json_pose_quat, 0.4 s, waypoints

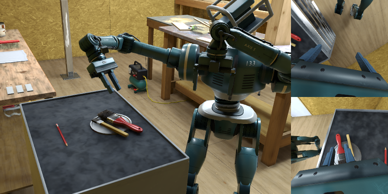R 440 -438 155, 26 62 -74, 92 -38 1, 29. L 410 -73 195, 0 0 -100, 0 100 0, 110. Camera 1396 -26 584, -88 -26 -41, -30 95 2
{"right": {"position": [0.440, -0.438, 0.155], "rotation": [0.197, -0.775, -0.521, -0.300], "gripper": 0.029}, "left": {"position": [0.410, -0.073, 0.195], "rotation": [0.000, -0.001, 1.000, 0.000], "gripper": 0.110}}

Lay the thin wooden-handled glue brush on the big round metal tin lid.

{"done": true}
